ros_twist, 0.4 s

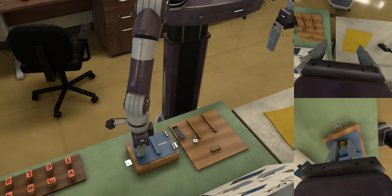R 486 -456 63, 0 1 -100, -99 13 0, 29. L 411 85 324, 0 0 -100, 0 100 0, 94. Base. Camera 1000 -579 818, -69 20 -70, 30 95 -2

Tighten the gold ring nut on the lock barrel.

right_twist: {linear: {x: 0.000, y: 0.000, z: 0.000}, angular: {x: -0.02, y: 0.01, z: -2.20}}
right_gripper: {position: 0.001}
left_twist: {linear: {x: 0.000, y: 0.000, z: 0.000}, angular: {x: 0.00, y: 0.00, z: 0.00}}
left_gripper: {position: 0.094}
cmd_vel: {linear: {x: 0.000, y: 0.000}, angular: {z: 0.000}}
